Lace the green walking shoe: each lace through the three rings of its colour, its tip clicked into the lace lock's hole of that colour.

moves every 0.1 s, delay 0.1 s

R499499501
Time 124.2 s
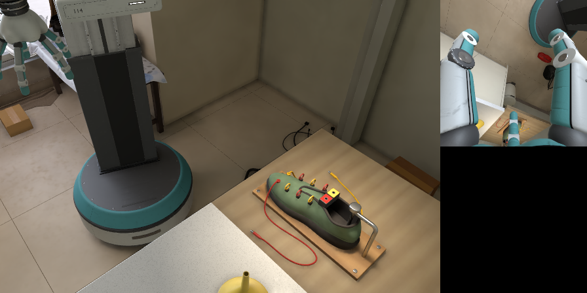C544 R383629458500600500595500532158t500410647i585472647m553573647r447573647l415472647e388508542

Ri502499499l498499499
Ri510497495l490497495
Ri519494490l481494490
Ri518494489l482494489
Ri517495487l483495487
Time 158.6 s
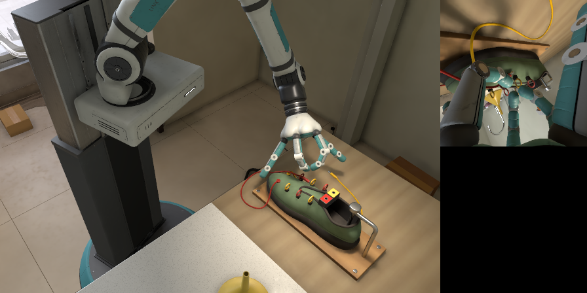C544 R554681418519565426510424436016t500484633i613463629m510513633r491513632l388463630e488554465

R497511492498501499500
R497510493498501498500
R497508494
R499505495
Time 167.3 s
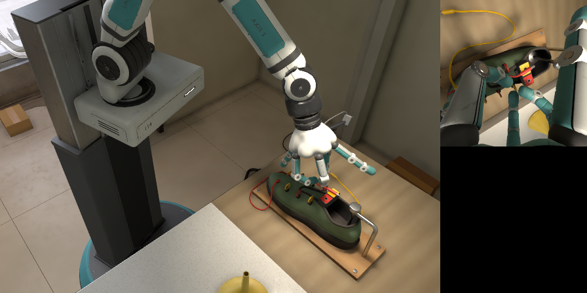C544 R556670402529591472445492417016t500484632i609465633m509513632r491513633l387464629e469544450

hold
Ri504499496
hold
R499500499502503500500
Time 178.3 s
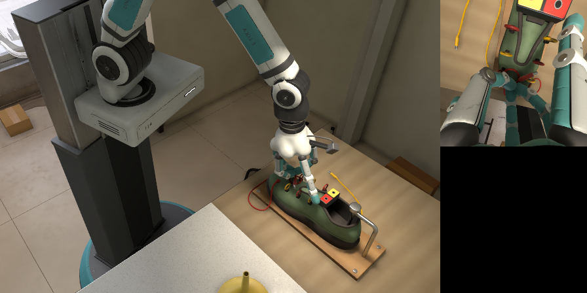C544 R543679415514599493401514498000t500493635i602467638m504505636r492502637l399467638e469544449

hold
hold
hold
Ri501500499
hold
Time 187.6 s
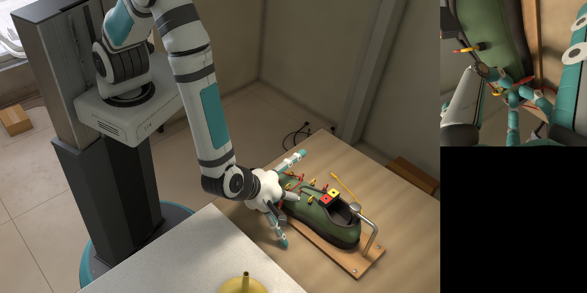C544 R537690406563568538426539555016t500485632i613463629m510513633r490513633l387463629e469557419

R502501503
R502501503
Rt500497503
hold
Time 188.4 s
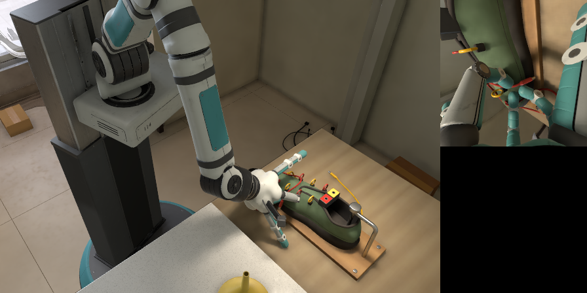C544 R537691406566566537428541556015t500485632i613463629m510513633r491513632l387463629e470557418

R501500503498502497500t500496503
hold
Rt500496502
hold
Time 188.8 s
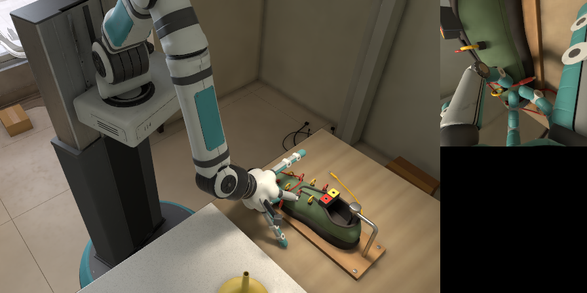C544 R537691406568564534431543557015t500484633i613463629m510513633r491512631l387463629e469557418

Rr499502502
Rt500500501m499498500r500500502
Rt500504501m497496500r502497502
Rt500505500r502497501
R501500502t500505500m496496500r502497501
Rt500505500m496496499r502497501
Rt500505500m496495499r502497501
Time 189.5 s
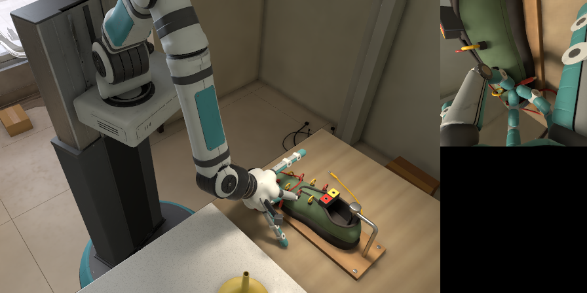C544 R537690406568564534430544557006t500489632i613463629m508510633r494509631l387463629e469557418

Rt500505500m495495500r502497501
Rt500505500m495495501r503496502
Rt500505500m494494500r504496502
Rt500500499m494494498r505495500
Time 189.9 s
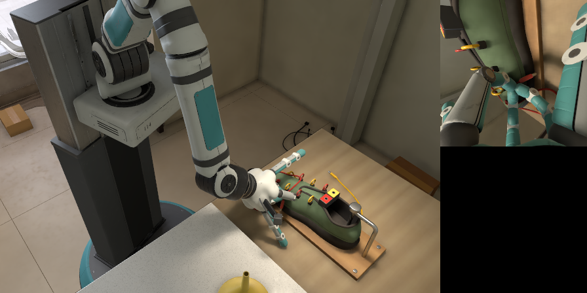C544 R537690406568565534430544557000t500493633i613463629m506507635r494506633l387463629e469557418

Rt500502498m495496497r502499499
Rt500505496i499501501m495496496r504498497l502501502
Rt500507496i496501504m495496496r504498497l506502505
Rt500506496i494502505
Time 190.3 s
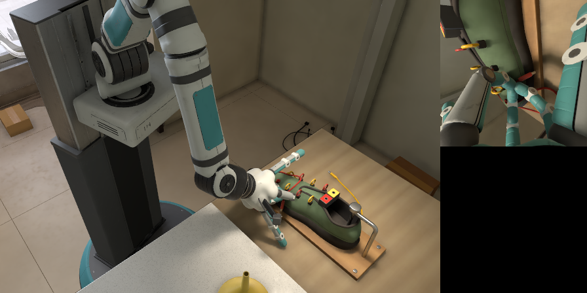C544 R537690406568565534430544557000t500492634i613463629m506505636r495504634l388464630e469557418

Ri494502505l506502505
R503501502i494502505l506502505
Ri494502505l506502505
Ri495502504l506502504
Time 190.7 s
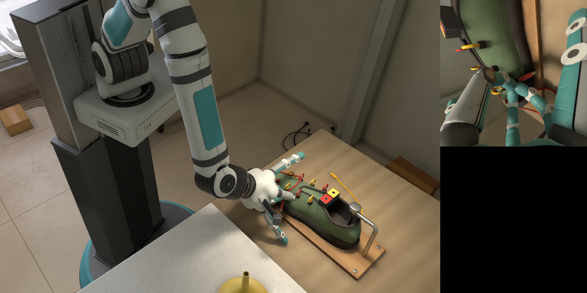C544 R537690406568565534430544557000t500493634i606466635m506505636r495504635l395466636e469557418

Ri497501502l503501502
hold
R503500502i499500500l502501501
R502499502i498500501
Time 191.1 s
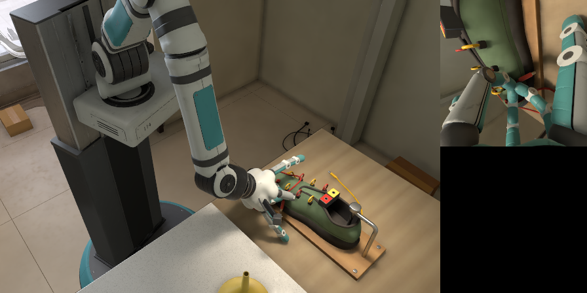C544 R537690406568565534430544557000t500493634i601467639m506505636r495504635l400468639e469557418

R501498501
R500496501i497501502
R499493500
R498491500
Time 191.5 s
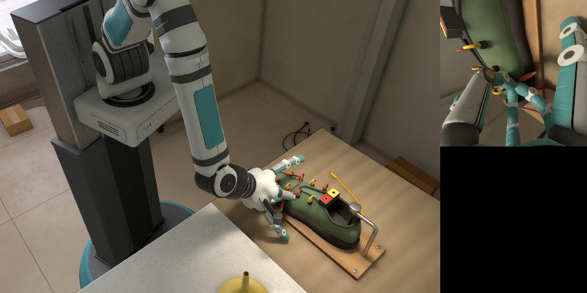C544 R537689406568565534430544557000t500493635i599468640m506505636r495504635l402469641e468556419

R496490499t500505496i501500499m495496496l499499499
R496490499l498499499
R496491500i503499498l497499498
R498495500
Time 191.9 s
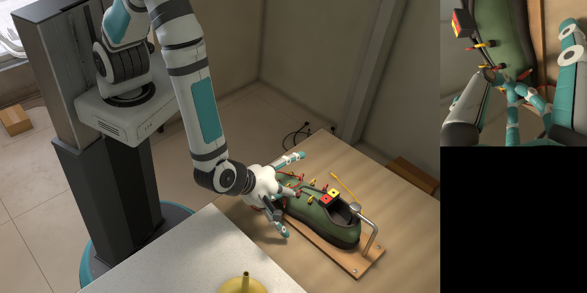C544 R536686405568565534430544557000t500493635i598468640m506505636r494504635l401468640e466554421

R499498500
Ri501500499
hold
Rl499500500
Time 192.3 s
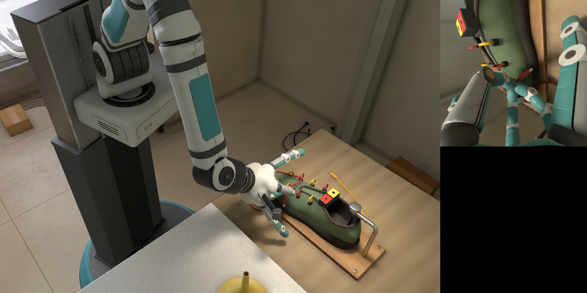C544 R536685405568565534430544557000t500493635i600467639m506505636r494504635l399467639e466553422

R499498500498498500500
R499497500496496500500
R499495501493493501500
R499494501490490502500l500500499
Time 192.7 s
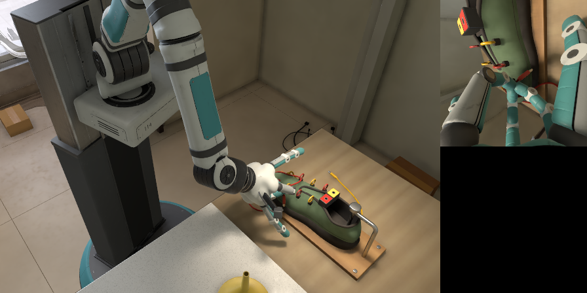C544 R536684405567566534429545554000t500493635i601467638m506505636r494504635l398467638e465553422

R500493501488489502500
R500492501487488502500
R499492501487488503500
R499493501487488503500
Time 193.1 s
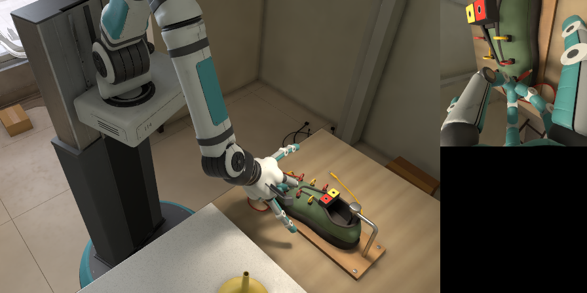C544 R536682406559574532420550533000t500493635i601467638m506505636r494504635l399467638e464550428

R499493502487488502500l500500501
R498493503487488502500
R497493503487488502500
R498493503487487503500
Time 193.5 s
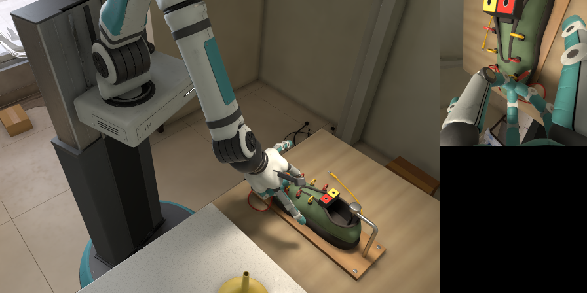C544 R535679406551582527414551508000t500493635i601467638m506505636r494504635l398467638e462546434

R498493503487487503500
R498493504488488502500l500500499
R497494504488488502500
R498495504487488502500
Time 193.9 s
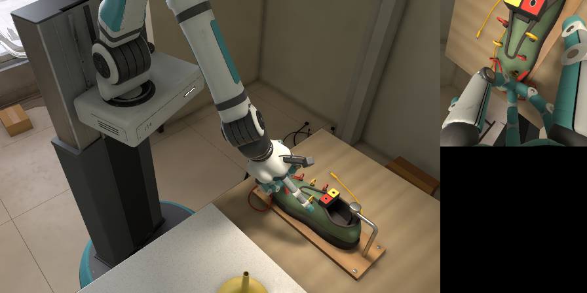C544 R535677407543588519413546481000t500493635i601467638m506505636r494504635l399467639e460543440

R499496503487488503500
R500496503488488503500
R500497504488488502500l500500501
R499497504488488502500
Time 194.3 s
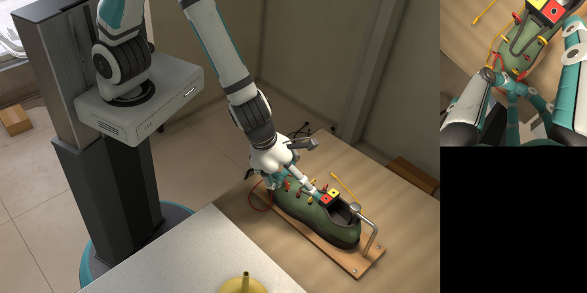C544 R534675409536593509417537457000t500493635i601467638m506505636r494504635l398467637e459541445

R498497504488488502500
R499497503489489502500
R499497502491492502500
R499498502495494501500l499500499
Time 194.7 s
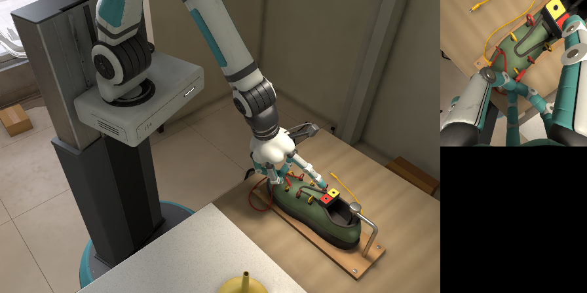C544 R534675410533595499426525438000t500493635i601467638m506505636r494504635l398467638e457540449

R499498501498497500500
Rl500500499
Rl501500500
hold
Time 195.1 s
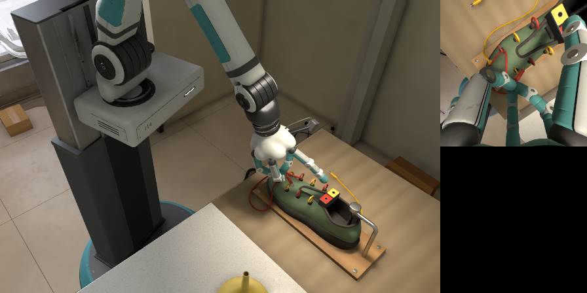C544 R535674410532595496429521433000t500493635i601467638m506505636r494504635l398467638e457540450

hold
hold
R498500499
hold
hold
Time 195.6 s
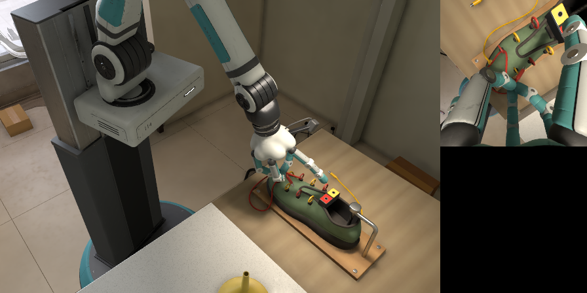C544 R535674410532595496429521433000t500493635i601467638m506505636r494504635l399467638e457540450

R498499500
hold
hold
hold
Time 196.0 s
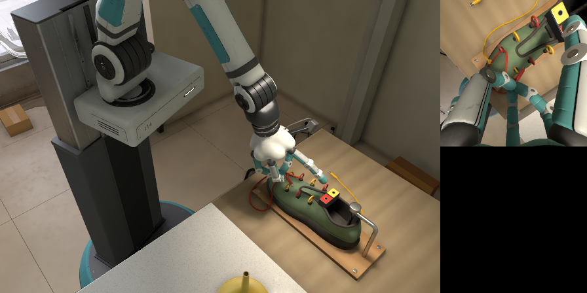C544 R534674410532595496429521433000t500493635i601467638m506505636r494504635l399467638e457540450

R500500498
R502501496
R503503494
R504504493
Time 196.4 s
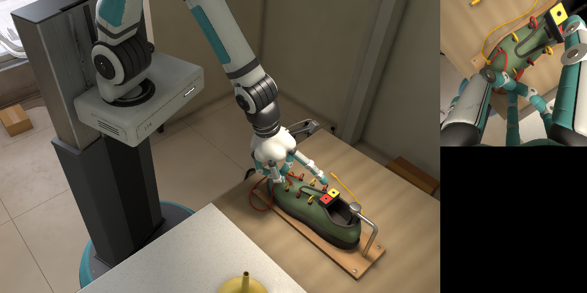C544 R535675409532595496429521433000t500493635i601467638m506505636r494504635l399467638e457540450

R504503494
R504503495
R503503496
R503502496
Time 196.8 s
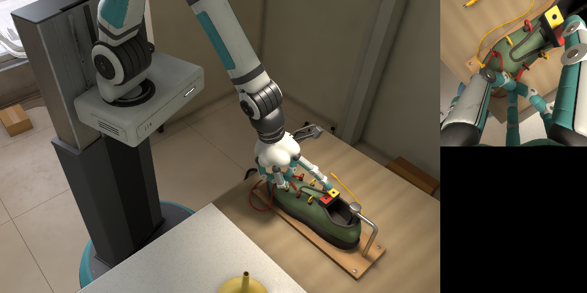C544 R537677407532595496429521433000t500493635i601467638m506505636r494504635l399467638e461541447

R504503497499501499500
R504504497499502499500
R504504497498505498500
R504504497497507497500
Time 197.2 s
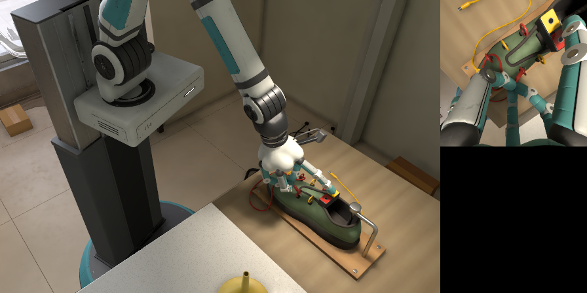C544 R539678405532595495428521434000t500493635i601467638m506505636r494504635l399467638e463543446

R504504497497508497500
R505504497497508497500
R504503497497507498500
R502502498498505499500
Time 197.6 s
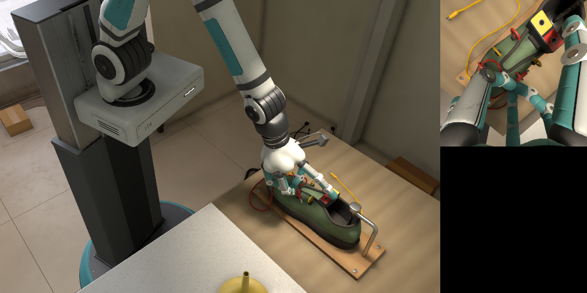C544 R542681404535593487422521441000t500493635i601467638m506504636r494504635l399467638e465543446

R500500499499502499500
R499499500
hold
hold
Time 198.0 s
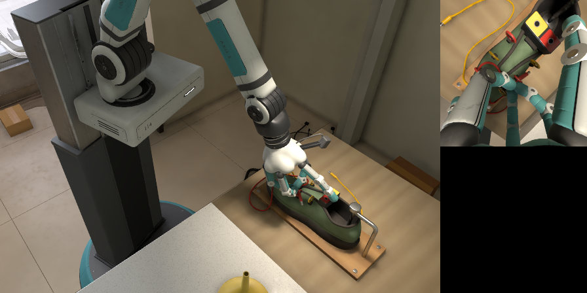C544 R542681404535592484419521444000t500493635i601467638m506504636r494504635l399467638e466544446

Ri501500500m495497497
Rt500502497i504499498m497500497r502501498l497499498
Rt500496497i508497494m501505497r499505498l493498495
Rt500492498i510497492m504509498r497508498l492497494
Rt500492499i508497493m503507498r497507499l492497494
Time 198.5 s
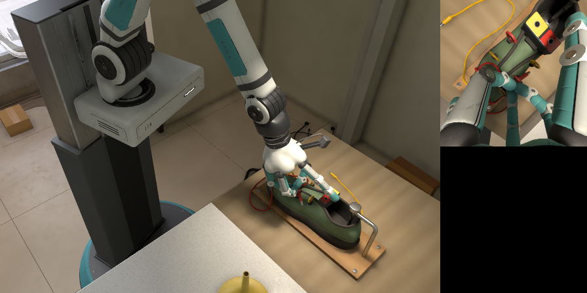C544 R543681404535592484420521444001t500492633i605466636m506506635r493505634l396466636e466544446

Rr498505500l494498495
hold
hold
Rl498499498
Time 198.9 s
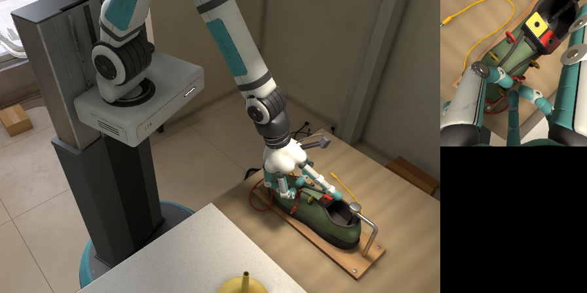C544 R543681404535592484420521444015t500484632i612464630m509512633r491512633l388464630e466544446

R498498500
R497495501l498499498
R496490502
R496487503
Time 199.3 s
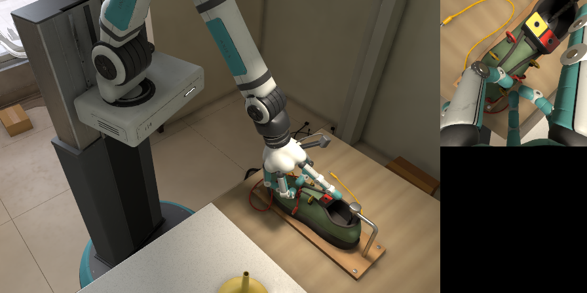C544 R542681404535592484420521444015t500484632i612464630m509512633r491513633l387463629e465543447

R497488503
R498490502
hold
R499498500
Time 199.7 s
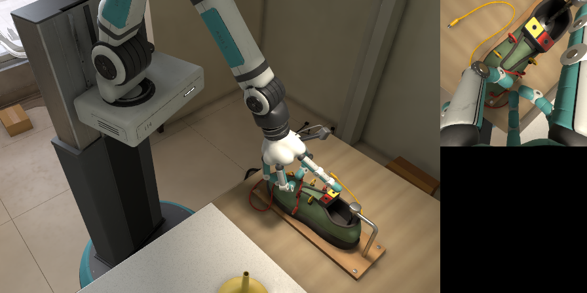C544 R541676405535592483420521444015t500484632i612464630m509512633r491513633l387463629e461541449

hold
hold
R499499499502502500500
R498500498505504499500
